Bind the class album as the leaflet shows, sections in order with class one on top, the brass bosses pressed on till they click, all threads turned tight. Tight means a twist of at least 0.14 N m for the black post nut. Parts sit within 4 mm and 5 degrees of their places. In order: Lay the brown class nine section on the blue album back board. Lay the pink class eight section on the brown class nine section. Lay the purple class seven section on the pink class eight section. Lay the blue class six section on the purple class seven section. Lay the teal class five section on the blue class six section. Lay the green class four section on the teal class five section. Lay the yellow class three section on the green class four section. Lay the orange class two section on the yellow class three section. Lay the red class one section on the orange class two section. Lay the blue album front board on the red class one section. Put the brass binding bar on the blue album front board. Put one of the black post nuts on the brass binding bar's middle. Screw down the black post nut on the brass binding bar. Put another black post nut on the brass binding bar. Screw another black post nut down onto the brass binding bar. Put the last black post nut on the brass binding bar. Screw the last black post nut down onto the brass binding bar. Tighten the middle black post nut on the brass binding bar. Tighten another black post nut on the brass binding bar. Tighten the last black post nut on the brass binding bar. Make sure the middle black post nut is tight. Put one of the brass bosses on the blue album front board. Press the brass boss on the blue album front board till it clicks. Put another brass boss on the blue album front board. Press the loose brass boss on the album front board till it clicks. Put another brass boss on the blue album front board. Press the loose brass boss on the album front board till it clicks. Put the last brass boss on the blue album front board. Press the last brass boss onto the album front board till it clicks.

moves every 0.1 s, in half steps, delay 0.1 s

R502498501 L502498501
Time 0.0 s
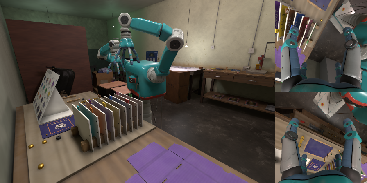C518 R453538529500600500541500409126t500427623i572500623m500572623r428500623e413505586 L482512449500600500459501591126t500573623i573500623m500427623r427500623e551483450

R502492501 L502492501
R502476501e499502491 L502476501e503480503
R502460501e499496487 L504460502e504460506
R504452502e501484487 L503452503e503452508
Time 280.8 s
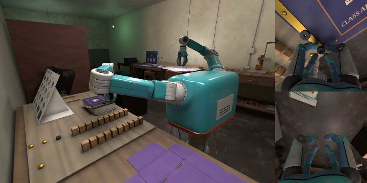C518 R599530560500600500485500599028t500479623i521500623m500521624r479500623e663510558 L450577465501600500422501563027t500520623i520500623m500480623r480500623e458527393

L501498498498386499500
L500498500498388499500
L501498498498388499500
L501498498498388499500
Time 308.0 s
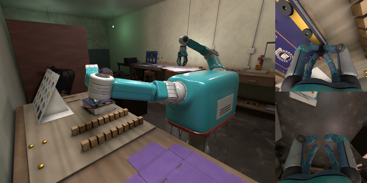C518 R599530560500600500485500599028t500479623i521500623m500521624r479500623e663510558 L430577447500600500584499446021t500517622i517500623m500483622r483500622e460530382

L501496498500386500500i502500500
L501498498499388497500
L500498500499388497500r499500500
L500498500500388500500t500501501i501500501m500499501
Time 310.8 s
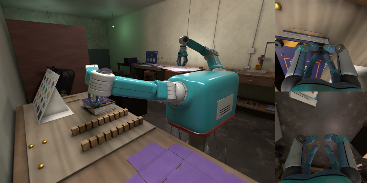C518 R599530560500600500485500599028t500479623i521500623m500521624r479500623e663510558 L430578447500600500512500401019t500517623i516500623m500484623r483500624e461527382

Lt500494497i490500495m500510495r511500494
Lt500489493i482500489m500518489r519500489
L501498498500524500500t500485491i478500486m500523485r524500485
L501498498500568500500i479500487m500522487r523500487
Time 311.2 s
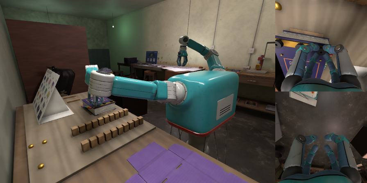C518 R599530560500600500485500599028t500479623i521500623m500521624r479500623e663510558 L430578447501600500510500400016t500515622i514500622m500486623r485500623e461527382

L501498498501600503500m500521487
L503496499501610503500r522500487
L501496498502612501500
L501496498500612500500
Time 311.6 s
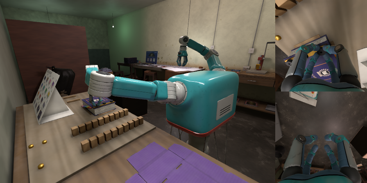C518 R599530560500600500485500599028t500479623i521500623m500521624r479500623e663510558 L430578447500600500442500418016t500515622i514500622m500486622r485500623e461528382

L503496499502614501500
L503496499502612501500
L501496498502612501500
L502496501501612503500
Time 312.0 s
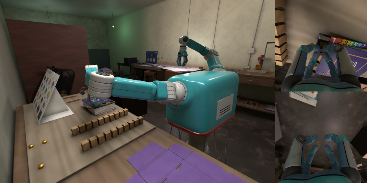C518 R599530560500600500485500599028t500479623i521500623m500521624r479500623e663510558 L430578447501600500403501477016t500515622i514500622m500486622r485500623e461528382

L502496501501610503500
L502496501502612501500e499498502
L502496501502612501500
L503496499502612501500
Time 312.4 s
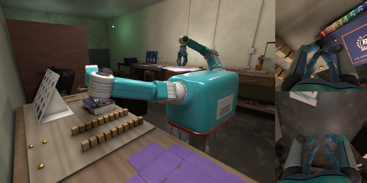C518 R599529560500600500485500599028t500479623i521500623m500521624r479500623e663510558 L430578447501600500423501564016t500515622i514500622m500486622r485500623e461529382

L503496499502612501500
L502496501502612501500
L503496499501612503500
L503496499501612503500
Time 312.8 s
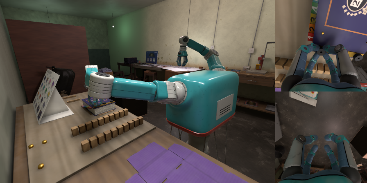C518 R599530560500600500485500599028t500479623i521500623m500521624r479500623e663510558 L430578447501600500495500600016t500515622i514500622m500486622r485500623e461529382

L503496499502612501500e503494499
L503496499502612501500
L503496499502612501500
L503496499500612500500
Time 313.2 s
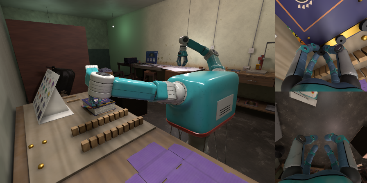C518 R599530560500600500485500599028t500479623i521500623m500521624r479500623e663510558 L430578447500600500563500578016t500515622i514500622m500486622r485500623e461529382

L503496499500610500500
L503496499502612501500
L503496499502612501500
L503496499502612501500
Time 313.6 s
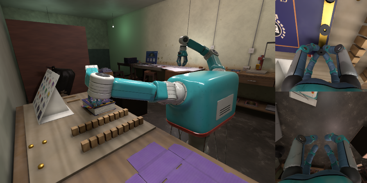C518 R599530560500600500485500599028t500479623i521500623m500521624r479500623e663510558 L430578447501600500600499497016t500515622i514500622m500486622r485500623e461529382

L503496499502612501500
L503496499501612503500
L503496499499590502500t500493497i489500495m500511495r512500495
L501494498500552500500t500499500i499500500m500501500r501500500
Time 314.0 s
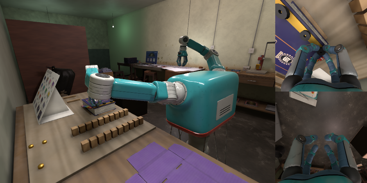C518 R599530560500600500485500599028t500479623i521500623m500521624r479500623e663510558 L430578447500600500567500426016t500515622i514500622m500486622r485500623e461530382

L501492498500496500500t500501500i501500500m500499500r499500500
L501492498500436500500t500502499i503500499m500498499r498500499
L501494498500402500500t500502499i502500499m500498499r498500499e503490499
L501496498499390497500
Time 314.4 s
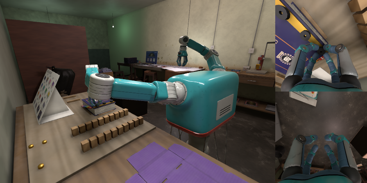C518 R599530560500600500485500599028t500479623i521500623m500521624r479500623e663510558 L430578447500600500578500438021t500517622i517500623m500483623r482500623e460530382

L501496498499386497500
L501498498498386499500i501500500m500499500r498500500
L503498499500386500500i501500500m500499500
L503496499500388500500t500501501i502500501m500498501
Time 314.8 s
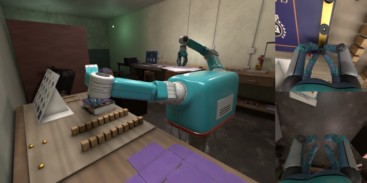C518 R599530560500600500485500599028t500479623i521500623m500521624r479500623e663510558 L430578447501600499599499517023t500518622i518500622m500482622r481500623e461529382

L501496498498388499500
L500498500498388499500t500501501
L500498500500388500500t500501500
L501498498500390500500t500501500
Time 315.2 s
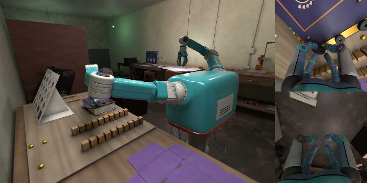C518 R599530560500600500485500599028t500479623i521500623m500521624r479500623e663510558 L430578447501600500554500584025t500519623i519500623m500480623r480500623e461529382

L501496498498386499500
L500498500498388499500
L500498500500386500500
L501498498500388500500e503490499
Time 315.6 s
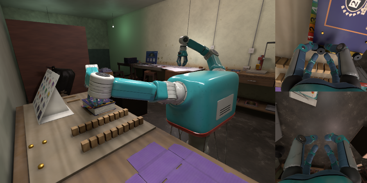C518 R599530560500600500485500599028t500479623i521500623m500521624r479500623e663510558 L430578447501600500475501597026t500520623i520500623m500480623r480500623e461529382

L503496499498386499500
L503496499498386499500
L501498498500388500500
L501498498500388500500
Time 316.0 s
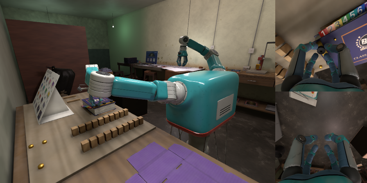C518 R599530560500600500485500599028t500479623i521500623m500521624r479500623e663510558 L430578447500600499411501546026t500520623i520500623m500480623r480500623e461528382

L501498498501388498500
L502498501499388497500
L500496500498388499500
L500496500498388499500
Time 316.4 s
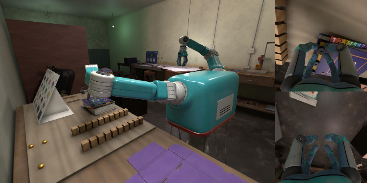C518 R599530560500600500485500599028t500479623i521500623m500521624r479500623e663510558 L430578447501600500406501466026t500520623i520500623m500480623r480500623e461528382

L501496498500388500500
L501498498500388500500
L501498498498388499500
L503498499499388497500
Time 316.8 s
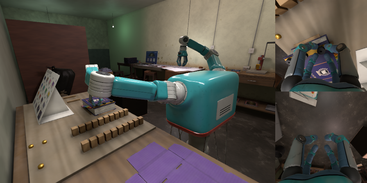C518 R599530560500600500485500599028t500479623i521500623m500521624r479500623e663510558 L430578447500600500462500407026t500520623i520500623m500480623r480500623e461528382

L502498501500412500500t500496500i495500500m500505500r504500500
L501502498500456500500
L501504498t500496500i495500500m500506500r505500500
Lt500495500i494500500m500506500r505500500
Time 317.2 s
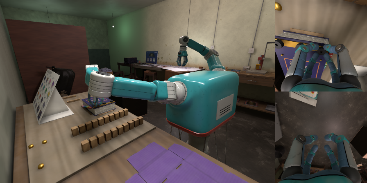C518 R599530560500600500485500599028t500479623i521500623m500521624r479500623e663510558 L430578447500600500512500401020t500517623i516500623m500484624r483500623e461528382

L501498498500500500500t500498499i496500498m500505498r504500499
Lt500492496i487500493m500513493r512500494
Lt500487492i480500487m500521486r520500487
Lt500485491i478500486m500523485r522500486
L501498498500508500500t500486492m500522486r521500487
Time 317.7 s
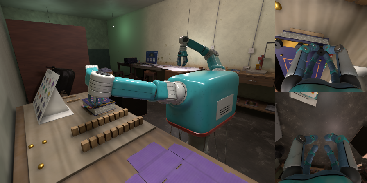C518 R599530560500600500485500599028t500479623i521500623m500521624r479500623e663510558 L430578447501600500512500401016t500515623i514500623m500486623r485500623e461528382

L501496498500546500500
L501496498502588501500e503492499
L501496498502608501500
L501496498501610503500
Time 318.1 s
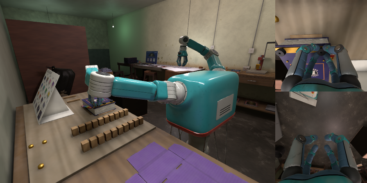C518 R599530560500600500485500599028t500479623i521500623m500521624r479500623e663510558 L430579447501600500479500402015t500515622i514500623m500486623r485500622e461528382

L501498498501612503500
L500496500502612501500
L500496500500612500500
L500496500502612501500
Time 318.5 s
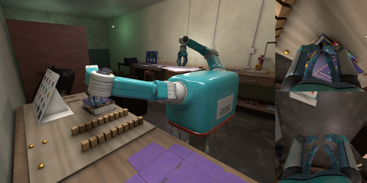C518 R599530560500600500485500599028t500479623i521500623m500521624r479500623e663510558 L430579447501600500414500449015t500515622i514500623m500486623r485500622e461528382

L502496501502612501500
L502496501502612501500
L502496501502612501500
L502496501502612501500
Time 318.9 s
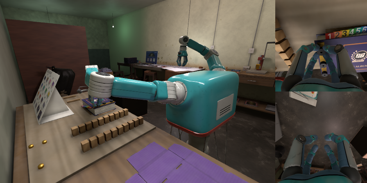C518 R599529560500600500485500599028t500479623i521500623m500521624r479500623e663510558 L430579447501600499404501528015t500515622i514500623m500486623r485500622e461529382

L502496501502612501500
L502496501502612501500
L503496499502612501500e503492497
L503496499502610501500
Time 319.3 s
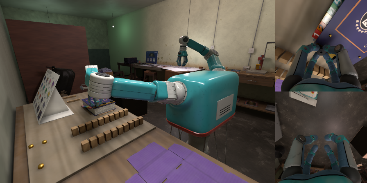C518 R599529560500600500485500599028t500479623i521500623m500521624r479500623e663510558 L430579447501600499456501590015t500515622i514500623m500486623r485500622e461529382

L503496499502612501500
L503496499502612501500
L503496499502612501500
L503496499502612501500
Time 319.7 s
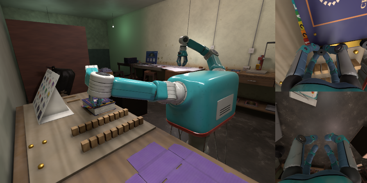C518 R599530560500600500485500599028t500479623i521500623m500521624r479500623e663510558 L430579447501600500536500593015t500515622i514500623m500486623r485500622e461529382

L503496499502612501500
L503496499502612501500
L503496499499612502500
L503496499499610502500
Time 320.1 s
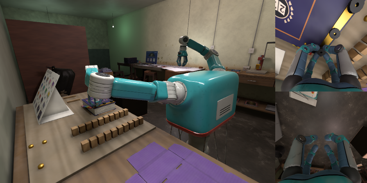C518 R599530560500600500485500599028t500479623i521500623m500521624r479500623e663510558 L430579447501600500593499536015t500515622i514500623m500486623r485500622e461529382

L503496499502612501500
L503496499502612501500
L501496498502612501500
L501496498500604500500t500490495i484500491m500517491r516500492
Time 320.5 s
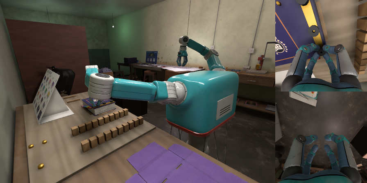C518 R599530560500600500485500599028t500479623i521500623m500521624r479500623e663510558 L430579447500600500590500456015t500515622i514500623m500486623r485500622e461530382

L501494498500570500500t500496498i494500497m500506497r506500497
Lt500501500i501500500m500499500r499500500
L501492498500468500500t500502500i502500500m500498500r498500500e503490499
L501492498500420500500t500503500i503500500m500497500r497500500
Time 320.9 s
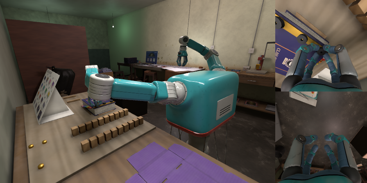C518 R599530560500600500485500599028t500479623i521500623m500521624r479500623e663510558 L430578447501600500556499417018t500516623i515500623m500485623r484500623e460531382

L501494498500398500500
L501498498498394499500
L501496498498394499500i502500500m500498500
L500496500498392499500t500501500i502500500r499500500
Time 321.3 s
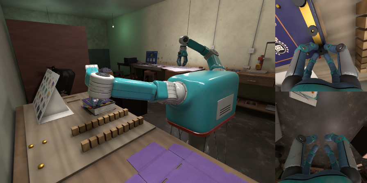C518 R599530560500600500485500599028t500479623i521500623m500521624r479500623e663510558 L430578447500600500592500461023t500519623i518500623m500482623r481500623e461529382

L501496498500392500500
L501498498500394500500m500499500
L501498498500394500500
L500498500499394497500
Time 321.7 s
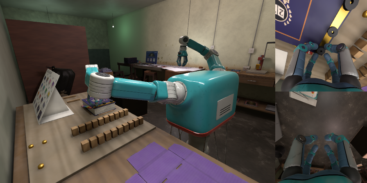C518 R599530560500600500485500599028t500479623i521500623m500521624r479500623e663510558 L430578447500600500588500548026t500520623i520500623m500480623r480500623e461529382

L501498498499392497500
L503498499500392500500
L503498499500394500500
L501496498498392499500
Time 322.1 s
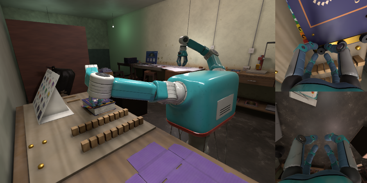C518 R599530560500600500485500599028t500479623i521500623m500521624r479500623e663510558 L430578447501600500528500596026t500520623i520500623m500480623r480500623e461529382

L501496498498392499500e502492501
L500498500498394499500
L500496500500394500500
L501498498500394500500
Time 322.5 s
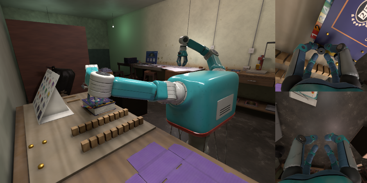C518 R599530560500600500485500599028t500479623i521500623m500521624r479500623e663510558 L430578447501600500452501588026t500520623i520500623m500480623r480500623e461528382

L501498498500392500500
L503498499498400499500t500497500i496500500m500505500r504500500
L502500501498436499500t500496500i495500500
L500502500500476500500i495500500m500506499r504500500
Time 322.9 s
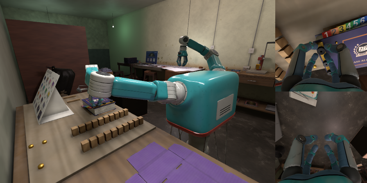C518 R599530560500600500485500599028t500479623i521500623m500521624r479500623e663510558 L430578447500600500404500529025t500519623i519500623m500481623r481500623e461528382

L501502498t500496500i495500500m500506499r505500500
Lt500501500i498500499m500502499r501500500
Lt500495497i490500495m500510495r509500495
Lt500488494i482500490m500518490r517500490
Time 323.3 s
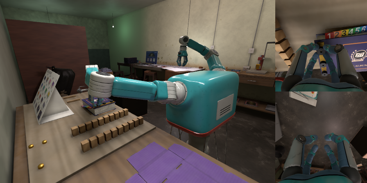C518 R599529560500600500485500599028t500479623i521500623m500521624r479500623e663510558 L430578447500600500402500519019t500517623i516500624m500484624r484500624e461528382

L500500500500508500500t500484491i477500486m500523486r522500486
L500498500500544500500t500485492m500522487r521500487
L501498498502584501500
L501498498502604501500r520500488
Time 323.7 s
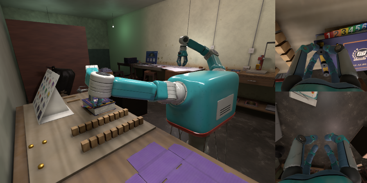C518 R599530560500600500485500599028t500479623i521500623m500521624r479500623e663510558 L430578447500600499405501531016t500515622i515500623m500486623r485500622e461529382

L501498498502608501500
L500498500500608500500
L500498500502608501500
L500498500502606501500e503492497
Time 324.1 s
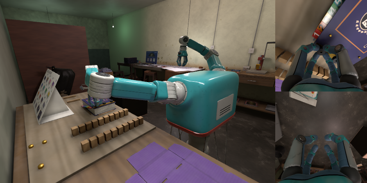C518 R599530560500600500485500599028t500479623i521500623m500521624r479500623e663510558 L430579447501600499455501589016t500515622i515500622m500486622r485500622e461529382

L501496498502608501500
L501496498502608501500
L501498498502608501500
L503498499501606503500
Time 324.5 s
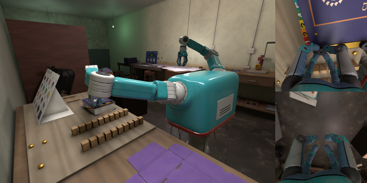C518 R599530560500600500485500599028t500479623i521500623m500521624r479500623e663510558 L430579447501600500532500595016t500515622i514500622m500486622r485500622e461528382

L502498501501608503500
L500496500500608500500
L501496498500608500500
L501498498502608501500
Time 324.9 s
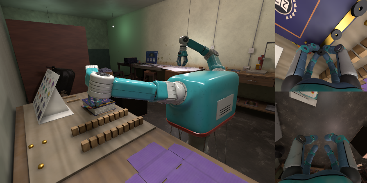C518 R599529560500600500485500599028t500479623i521500623m500521624r479500623e663510558 L430579447500600500590500544016t500515622i514500622m500486622r485500622e461529382

L501496498502604501500
L501496498500580500500
L501498498500552500500
L501496498502538501500
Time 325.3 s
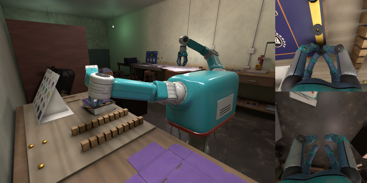C518 R599530560500600500485500599028t500479623i521500623m500521624r479500623e663510558 L430579447501600500597499475016t500515622i515500622m500486622r486500622e461530382

L501496498502536501500
L501496498500536500500
L501496498500534500500t500489494i484501491m500516491r515501492
L501496498500524500500t500496499i494500498m500506498r505500498
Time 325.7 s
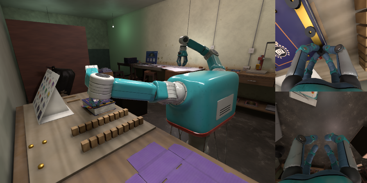C518 R599530560500600500485500599028t500479623i521500623m500521624r479500623e663510558 L430579447501600500587499450016t500515622i515500622m500486622r486500622e461530382

L501496498500512500500t500501500i501500500m500499500r499500500
L503496499500506500500t500502500i502500500m500498500r498500500
L503496499500506500500t500502499i502500499m500498499r498500499
hold
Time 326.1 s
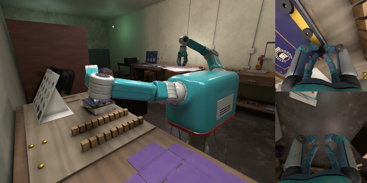C518 R599530560500600500485500599028t500479623i521500623m500521624r479500623e663510558 L430578447501600500580499440020t500517623i517500623m500484623r484500622e460530382

L500496500500504500500r499500500
hold
L501498498
Lt500501501i502500501m500498501r499500501
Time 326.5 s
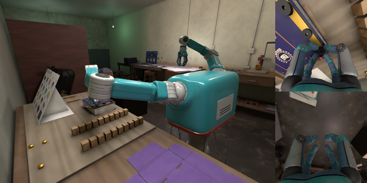C518 R599530560500600500485500599028t500479623i521500623m500521624r479500623e663510558 L430578447501600500578499438022t500518622i518500622m500483622r482500622e460530382

Lr499500501
L501496498500492500500t500503501i503500501m500496501r497500501
L501494498500456500500
L500492500500416500500i502500500
L502488501498396499500t500501500
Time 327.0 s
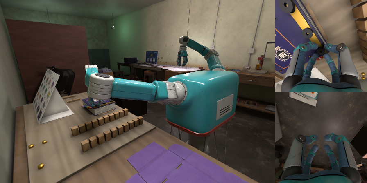C518 R599530560500600500485500599028t500479623i521500623m500521624r479500623e663510558 L430578447501600500586499449027t500520623i520500623m500480623r480500623e461530382

L501486498498392499500r499500500e501490503
L501484498500394500500
L503484499500394500500
L507486503498392499500
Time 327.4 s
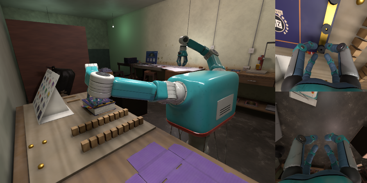C518 R599530560500600500485500599028t500479623i521500623m500521624r479500623e663510558 L430576447501600500597500524029t500521623i521500623m500479623r479500623e461528382

L510488508498392499500
L514490512500392500500
L516494513500392500500
L518498514500392500500
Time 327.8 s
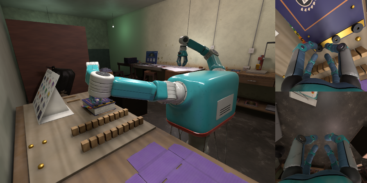C518 R599530560500600500485500599028t500479623i521500623m500521624r479500623e663510558 L432574449500600500550500586029t500521623i521500623m500479623r478500623e460528383

L518498514498392499500
L518498514499392497500
L519498512501392498500
L517498511500392500500e500494504
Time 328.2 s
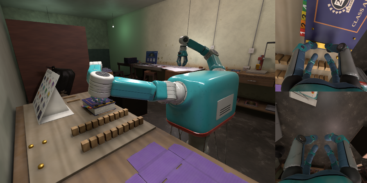C518 R599530560500600500485500599028t500479623i521500623m500521624r479500623e663510558 L436574452501600499473501596029t500521623i521500623m500479623r478500623e460529385

L515496510498392499500e499492508
L513496510498392499500
L513500510498392499500
L510504506500392500500
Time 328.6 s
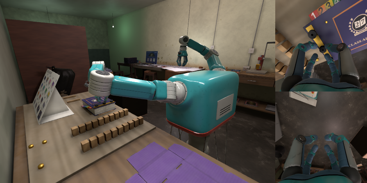C518 R599529560500600500485500599028t500479623i521500623m500521624r479500623e663510558 L439573455500600500412501548029t500521623i521500623m500479623r478500623e459528386

L509506506500392500500
L504506502498392499500
L502508501499392497500
L501508498501392498500
